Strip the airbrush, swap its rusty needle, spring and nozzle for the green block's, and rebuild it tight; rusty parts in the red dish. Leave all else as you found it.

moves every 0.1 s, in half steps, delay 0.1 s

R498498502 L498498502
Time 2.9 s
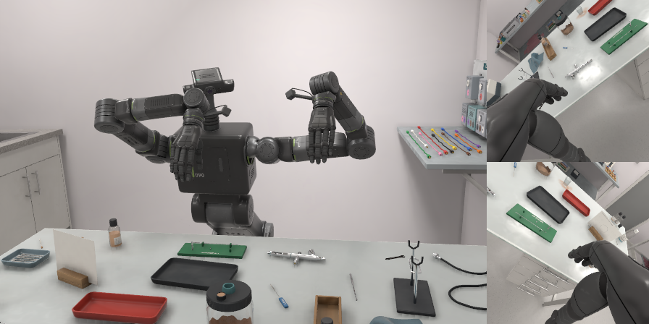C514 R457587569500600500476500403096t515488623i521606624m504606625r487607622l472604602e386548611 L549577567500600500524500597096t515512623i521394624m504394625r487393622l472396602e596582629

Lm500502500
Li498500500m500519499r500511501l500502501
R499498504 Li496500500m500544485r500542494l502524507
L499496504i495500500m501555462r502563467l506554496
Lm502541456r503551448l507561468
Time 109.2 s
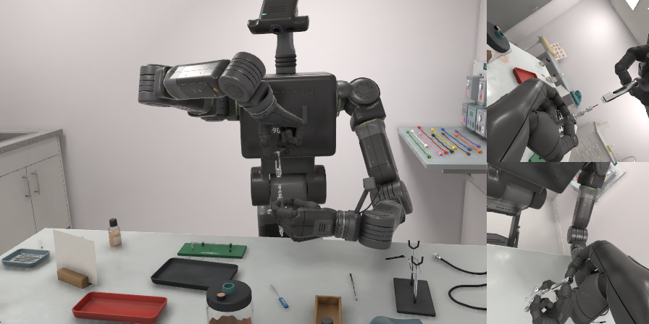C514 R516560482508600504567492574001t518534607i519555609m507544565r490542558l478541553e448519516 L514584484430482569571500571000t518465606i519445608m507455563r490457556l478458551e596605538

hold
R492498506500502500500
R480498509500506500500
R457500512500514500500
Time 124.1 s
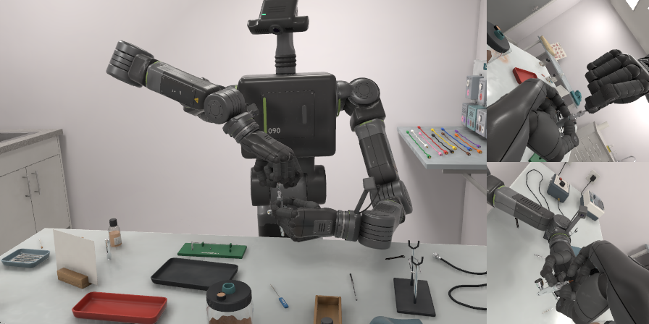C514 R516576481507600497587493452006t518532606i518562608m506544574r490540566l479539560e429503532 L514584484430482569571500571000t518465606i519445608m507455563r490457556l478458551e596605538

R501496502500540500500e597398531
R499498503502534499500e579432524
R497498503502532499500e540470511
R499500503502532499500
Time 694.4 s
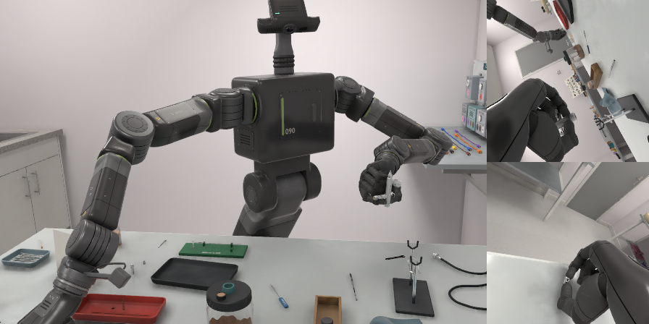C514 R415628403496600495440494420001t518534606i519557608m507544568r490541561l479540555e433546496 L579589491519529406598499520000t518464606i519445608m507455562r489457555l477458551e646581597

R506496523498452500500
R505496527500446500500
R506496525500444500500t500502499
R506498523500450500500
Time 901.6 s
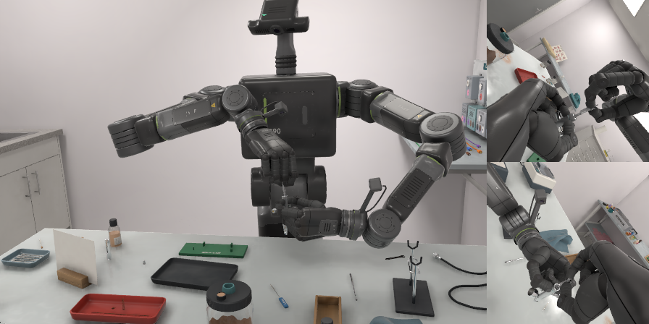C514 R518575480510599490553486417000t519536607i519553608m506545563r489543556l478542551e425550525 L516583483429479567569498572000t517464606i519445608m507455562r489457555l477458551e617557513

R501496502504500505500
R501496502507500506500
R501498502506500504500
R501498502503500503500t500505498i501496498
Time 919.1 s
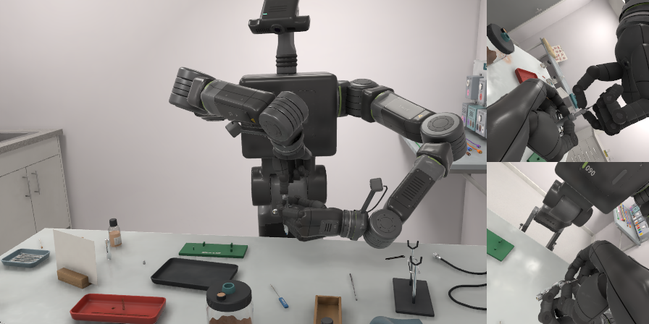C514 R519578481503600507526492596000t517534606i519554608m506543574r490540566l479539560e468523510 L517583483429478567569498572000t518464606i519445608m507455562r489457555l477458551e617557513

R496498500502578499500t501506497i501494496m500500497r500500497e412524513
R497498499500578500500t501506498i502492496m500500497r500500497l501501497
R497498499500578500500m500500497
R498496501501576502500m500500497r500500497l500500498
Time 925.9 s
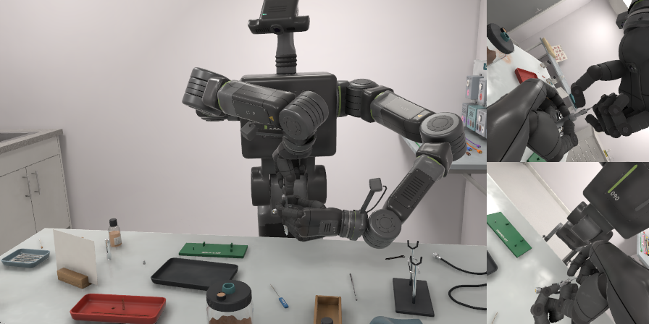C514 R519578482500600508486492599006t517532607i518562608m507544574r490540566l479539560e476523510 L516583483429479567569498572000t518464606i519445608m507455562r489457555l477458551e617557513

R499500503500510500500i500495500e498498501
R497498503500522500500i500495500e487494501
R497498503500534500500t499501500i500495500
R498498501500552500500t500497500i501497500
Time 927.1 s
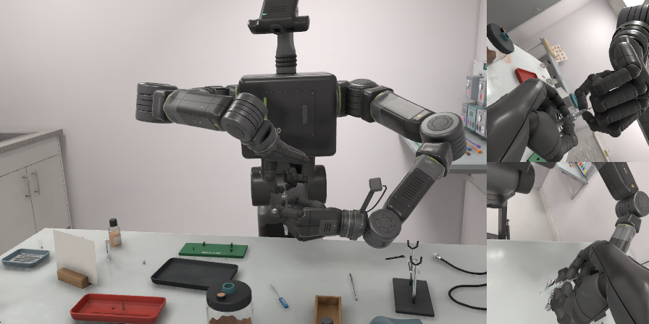C514 R519578481506600506582492556000t518536606i519554608m507544568r491540561l479540555e446529514 L516583483429479567569498572000t517464606i519445608m507455562r489457555l477458551e617556513

R498498501501572502500e442478532
R498498501500572500500m500500497r499501497l500500498
R496498502500574500500e453456538
R496498502501574502500
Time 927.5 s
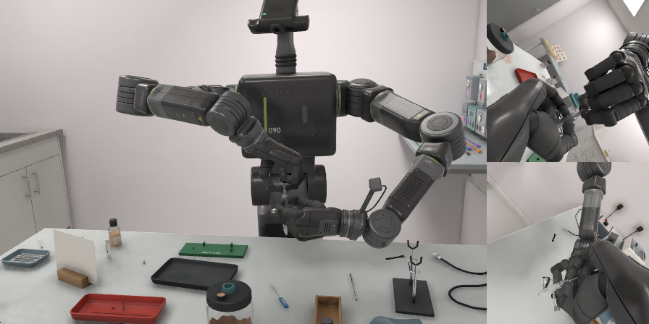C514 R519578480508600502599492508000t518536606i519554608m507544565r490540558l479540553e433525521 L516583483429479567569498572000t517464606i519445608m507455562r489457555l477458551e617556513

R498498501501572502500i502493496m500501498r500501499l500501499
R499498503501572502500e507414530
R501498502500570500500e535388530
R501498502500556500500r500502499l500501499
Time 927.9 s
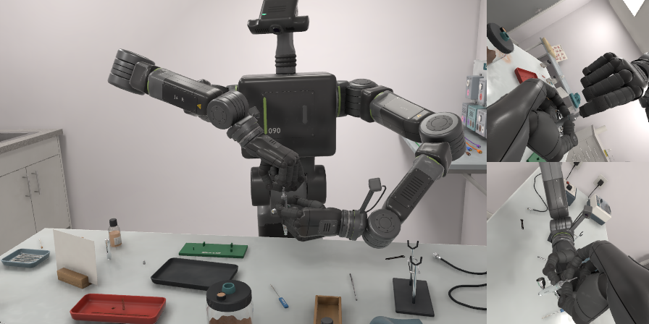C514 R518578480507600499590494458000t518536606i521554608m507545563r490541557l478541552e429511528 L516583483429479567569498572000t517464606i519445608m507455562r489457555l477458551e617557513

R502498504500540500500e565404524
R502498504503534501500
R499498503501532502500e586418526
R497498503501532502500e573440522
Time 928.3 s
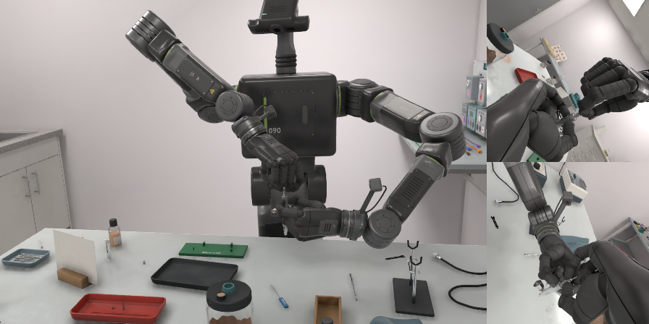C514 R518578480506600498574494433000t517536606i521554608m507545563r490543556l478542551e442490534 L516583483429479567569498572000t517464606i519445608m507455562r489457555l477458551e617557513

R498498505503532501500e543468514
R499498503502534499500e504500498
R498498501500534500500e477522488
R498498501500534500500e472530482
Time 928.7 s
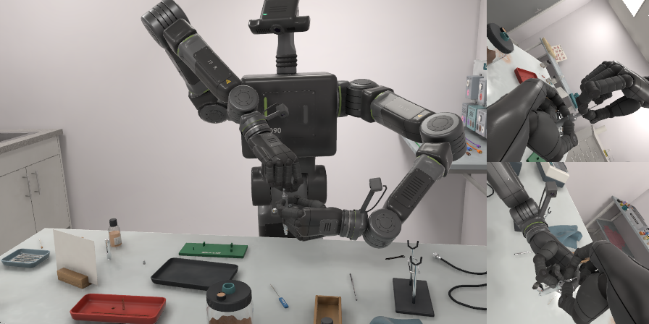C514 R518578480505600497557495418000t517536606i521554608m507545563r490543556l478542551e451482537 L516583483429479567569498572000t517464606i519445608m507455562r489457555l477458551e617557513

R497500503500546500500e479534477
R500498504500562500500e491538469
R500498504501570502500e513534466
R500498504501572502500
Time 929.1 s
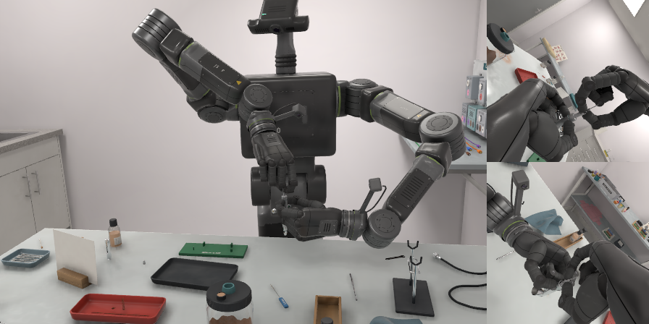C514 R517578480504600496523495403000t517536606i521554608m507545563r490543556l478542551e446489532 L516583483429479567569498572000t517464606i519445608m507455562r489457555l477458551e617557513

R500498504501574502500
R500498504501574502500e563508474
R500498504501564502500e540530467
R499498503501550502500e522542466
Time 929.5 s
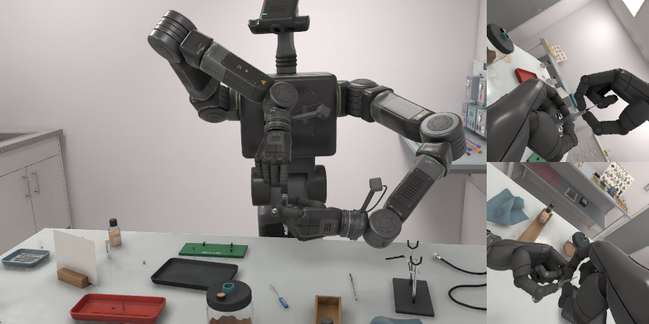C514 R517578481500600495472496404000t517536606i521554608m507545563r490543556l478542551e456491527 L516583483429479567569498572000t517464606i519445608m507455562r489457555l477458551e617557513

R499498503501530502500 Lt503481489
R497498503500512500500t503507497e504514489
hold
R499498503500500500500
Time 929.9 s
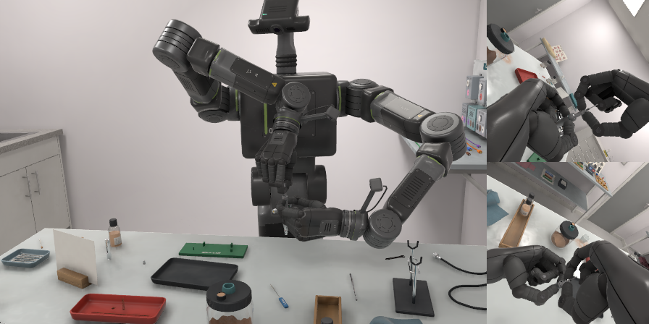C514 R517578481499600496455496411000t518536606i521554608m507545563r490543556l478542551e460496522 L516583483429479567569498572000t518464606i519445608m507455562r489457555l477458551e617557513

hold
hold
hold
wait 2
R498498501
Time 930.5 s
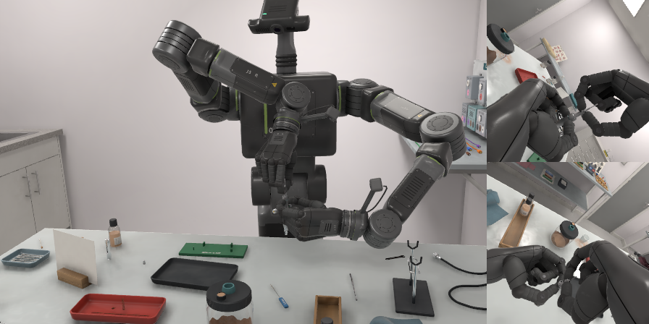C514 R517578481499600496455496411000t518536606i521554608m507545563r490543556l478542551e459497522 L516583483429479567569498572000t518464606i519445608m507455562r489457555l477458551e617557513

hold
hold
R500498500501498502500t502506498e497508497
R500498500503494501500t501502499i500497498e489516494
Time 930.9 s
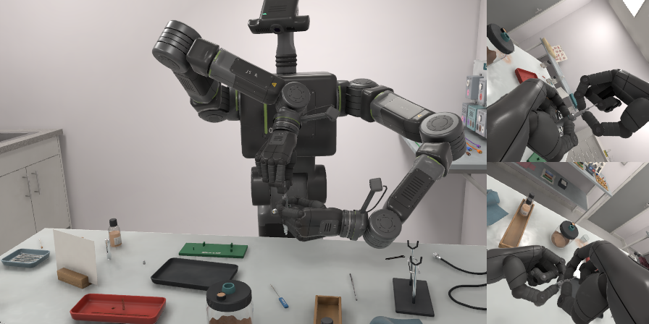C514 R517578481499600496455496411000t518536606i521554608m507545563r490543556l478542551e459497522 L516583483429479567569498572000t518464606i519445608m507455562r489457555l477458551e617557513

R500498500500482500500t500499500i500501500e471524493
R498496501500466500500
R498498501500444500500t500499500i500502500
R498498501499424498500t500498500i500503500
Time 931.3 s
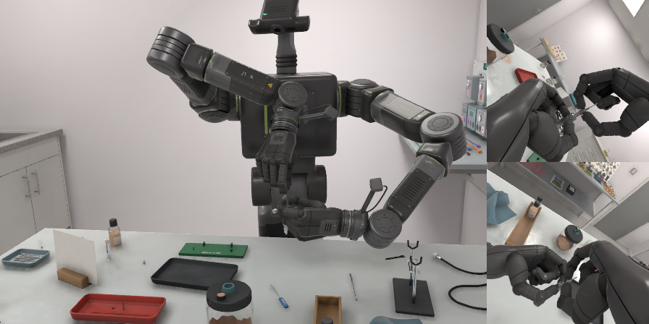C514 R517578480499600497467496406000t518535606i521555608m507545563r490543556l478542551e454500521 L516583483429478567569498572000t518464606i519445608m507455562r489457555l477458551e617557513

R498500501500408496500t500496500i500505500m500500501e407526526
R498498501500400496500t500494501i499507500m500499505r500497503l500500503
R500498500498406496500t499496500i498505500m500498507r500498506l501498505e427526528
R501498502498420496500t499500500i498503500m500498508r500499505l501498506
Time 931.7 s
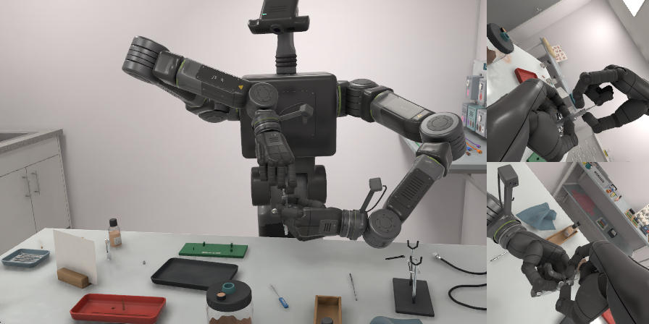C514 R518578480502600498528497404006t518530607i521560608m507544564r490542556l478542551e437505526 L516583483429479567569498572000t518464606i519445608m507455562r489457555l477458551e617557513

R503498501499426498500t499503499i498501500m499500506r500500503l500499503
R504498500499430498500m499501504r500500502l500500502
R504496500498432496500t500501500r500500502l500500502e473566492
R503498501498432496500r500500502e475600483
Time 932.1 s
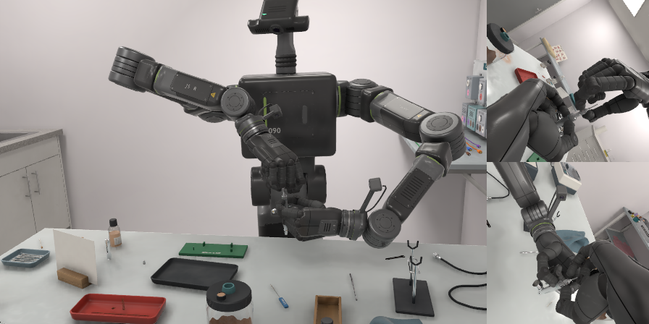C514 R518578480505600499574496432007t517531606i518563608m506543573r490541562l478540557e429510529 L516583483429479567569498572000t518464606i519445608m507455562r489457555l477458551e617557513

R501500502499424498500m500500501r500500502e491622474
R501498502499416498500r500500502l500499501e514616468
R502500504499408498500r500500502
R504498505499400498500
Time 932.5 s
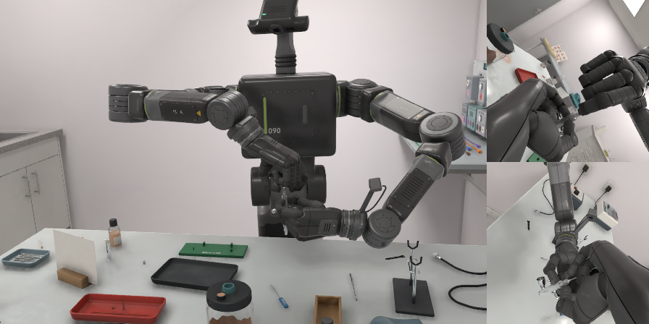C514 R518578480506600502598494479007t517531607i518563608m506543574r490540565l478540559e427532524 L516583483429479567569498572000t518464606i519445608m507455562r489457555l477458551e617557513

R507496506498396496500
R505498507498392496500e599514452
R502500505499390498500e609494459
R502498505497392499500
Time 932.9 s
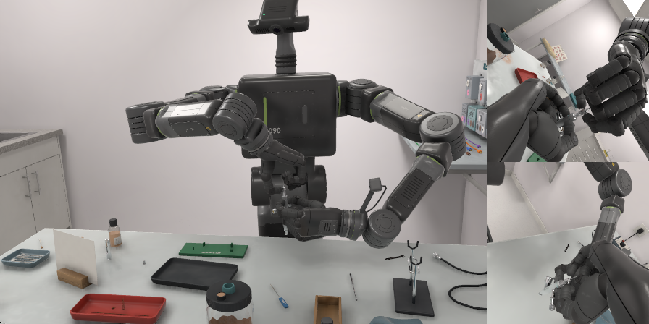C514 R519578480506600506587492549007t517531607i518563608m506543574r490540566l478539559e442540515 L516583483429479567569498572000t518464606i519445608m507455562r489457555l477458551e617556513

R501496506497400499500e613484470
R500496504497414499500e597478481
R497496503498426501500e581462490 Le497500499
R498498505498432501500e575438497
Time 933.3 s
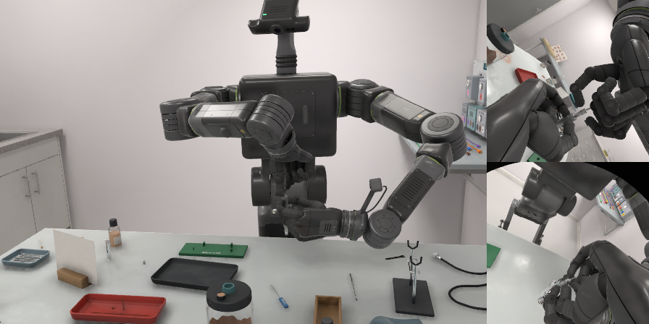C514 R519578481504600509534490593007t517531607i518563608m506543574r490540566l478539559e463538509 L516583483429479567569498572000t518464606i519445608m507455562r489457555l477458551e617557513

R498500505498436501500e573420507
R497496503497448499500e563428509
R496496502497470499500
hold
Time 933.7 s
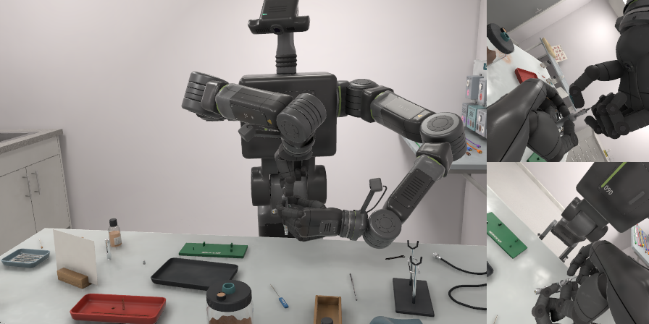C514 R519578482500600509490491599007t517531607i518563608m506543574r490540566l478539559e477524510 L516583483429479567569498572000t518464606i519445608m507455562r489457555l477458551e617557513

R495500502500498500500
hold
Rt500501500i500499500
R499498503498502501500t500505500i500495500
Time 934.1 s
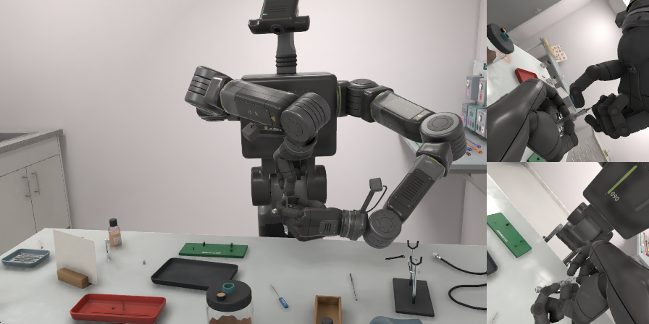C514 R519578482500600509486491599007t517531607i518563608m506543574r490540566l478539559e478523510 L516583483429479567569498572000t518464606i519445608m507455562r489457555l477458551e617556513

R500496504498504501500
R500496504500506500500i500495500
R499498503500508500500t500502500i501495500
R498498501500518500500i501495500
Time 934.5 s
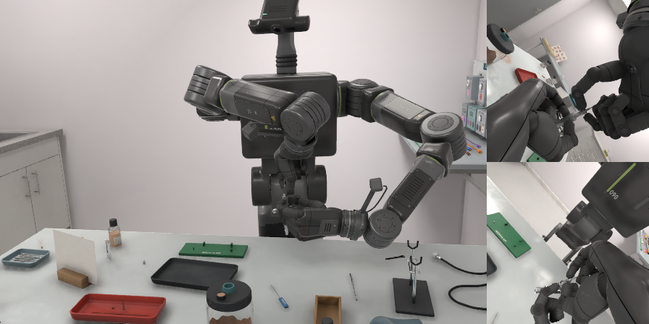C514 R519578482499600508488492599000t518535607i518558608m506543574r490540566l478539559e477522510 L516583483429479567569498572000t518464606i519445608m507455562r489457555l477458551e617556513

R499498503500530500500t500499500i501495500e482498499
R499498503500546500500t500500498i500498498
R496498502500562500500t501503497i501496497m500500497r500500498l501500498e438512499
R496498502500570500500t501507495i501495495r500500497e419528501
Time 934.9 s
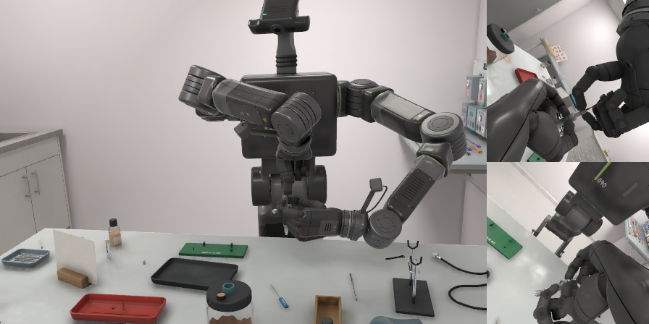C514 R519578482501600508509492599000t517535607i519554609m506543574r490540566l478539559e473522510 L517583483429479567569498572000t518464606i519445608m507455562r489457555l477458551e617557513

R496498500500572500500t501506497m500500497l501501497e417532504
R497498499501572502500t501507497i501493497m500500497r500500497
R498496501501574502500t501507498m500500497r500500497l501500498e418520517 L499498503
R498496501500574500500m500500497l500500498
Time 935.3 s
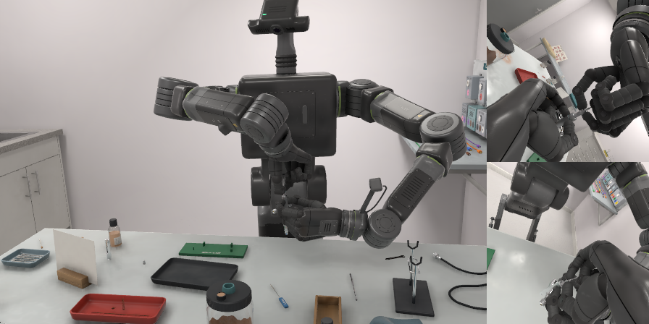C514 R519578481504600507556492582000t518536605i519554607m506544570r490540563l479540556e456527512 L516583483429479567569498572000t518464606i519445608m507455562r489457555l477458551e617557513

R498498501500572500500m500500497r500500497l500500498e426496526
R497498499501572502500
R498498501501574502500m500500497r500501497l500501498
R498498501500574500500e444470536
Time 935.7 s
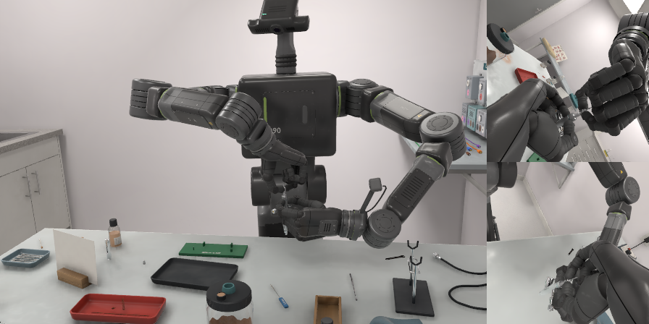C514 R519578481506600505590493543000t518537606i520554608m506544567r491540559l479540554e440526517 L516583483429479567569498572000t518464606i519445608m507455562r489457555l477458551e617556513

R498498501500572500500m500501497r499501498l500501498
R498498501501572502500
R498498501501572502500e484432533
R499498503499574503500r500501499l500501499
